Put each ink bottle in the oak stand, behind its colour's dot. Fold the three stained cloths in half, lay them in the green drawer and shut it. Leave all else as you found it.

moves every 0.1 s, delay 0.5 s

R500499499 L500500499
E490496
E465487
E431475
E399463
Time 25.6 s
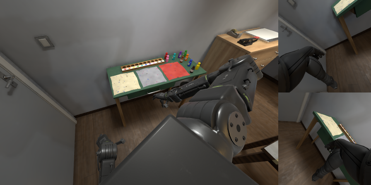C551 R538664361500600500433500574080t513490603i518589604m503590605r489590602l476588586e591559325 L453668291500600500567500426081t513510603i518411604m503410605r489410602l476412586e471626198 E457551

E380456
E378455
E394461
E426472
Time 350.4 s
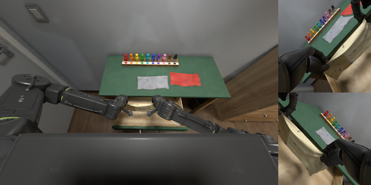C562 R525653309500600500488500599000t514538602i520548605m505545604r491536547l482535543e597609253 L478653310500600500483500401000t515464602i520452605m505453604r492464547l482465543e405580297 E500562

R500515487 L500514486e497518483
R500514489 L500514489e498515485
R500514491 L500514491e499513487
R500514493 L500515493e500511489
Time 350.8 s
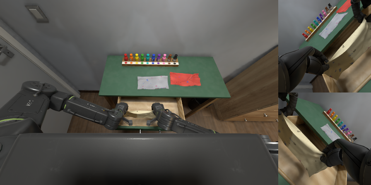C562 R525660300500600500488500599000t514538602i520548605m505545604r491536547l482535543e597610246 L478660301500600500483500401000t515464602i520452605m505453604r492464547l482465543e406586294 E500562

R500515496 L499515496e501510492
R500515498 L500515498e502508495
R500514499 L500514499e503506497
R500512499 L500512499
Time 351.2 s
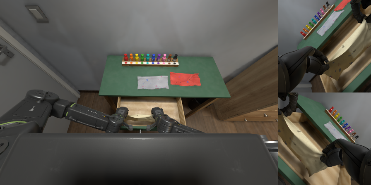C562 R525665297500600500488500599000t514538602i520548605m505545604r491536547l482535543e597610243 L478665297500600500483500401000t515464602i520452605m505453604r492464547l482465543e405592289 E500562

hold
R500503499 L500503499
hold
L500500500
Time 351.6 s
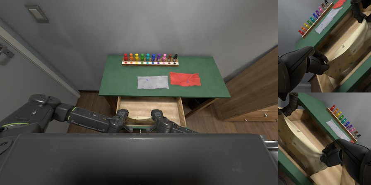C562 R525671296500600500488500599000t514538602i520548605m505545604r491536547l482535543e596611243 L478671297500600500483500401000t515464602i520452605m505453604r492464547l482465543e406595286 E500562

hold
hold
hold
hold
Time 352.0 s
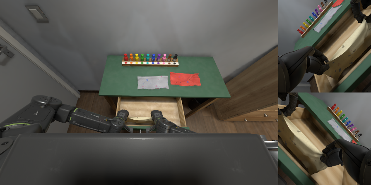C562 R525673296500600500488500599000t514538602i520548605m505545604r491536547l482535543e596611242 L478673297500600500483500401000t515464602i520452605m505453604r492464547l482465543e407596286 E500562

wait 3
R500504501 L500504501
R500508503 L500508503
R500511506 L500511506
R500512509 L500512509
R500512512 L500512512
R500512515e495502512 L500512514
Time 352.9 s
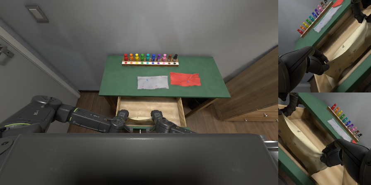C562 R525673296500600500488500599000t514538602i520548605m505545604r491536547l482535543e595611242 L478673297500600500483500401000t515464602i520452605m505453604r492464547l482465543e407596286 E500562

R501513516 L500513516
R501513517 L500513517
R501513517 L499513517e507500506
R500512517 L500512517e508500507
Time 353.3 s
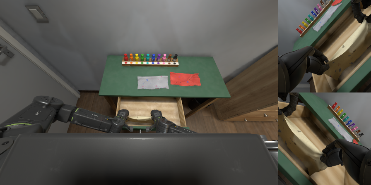C562 R525677298500600500488500599000t514538602i520548605m505545604r491536547l482535543e594613244 L478677299500600500483500401000t515464602i520452605m505453604r492464547l482465543e408597286 E500562

R500512516 L500512517
R501513516 L500513517
R501513517 L499513516
R501513517 L500513516
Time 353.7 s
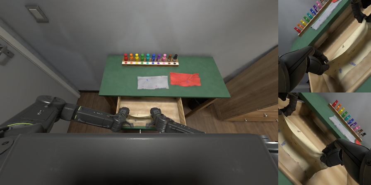C562 R525682304500600500488500599000t514538602i520548605m505545604r491536547l482535543e591614248 L478682305500600500483500401000t515464602i520452605m505453604r492464547l482465543e410598287 E500562

R500512516 L500512516
R500511515 L500511515
R501509513 L500510513
R501508512 L499508512
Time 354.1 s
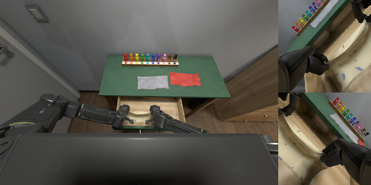C562 R525686310500600500488500599000t514538602i520548605m505545604r491536547l482535543e589615251 L478686311500600500483500401000t515464602i520452605m505453604r492464547l482465543e413598289 E500562

R500508511 L499508511
R500508510 L500507511e508500505
R500507510 L500507510
R500507510 L500507510
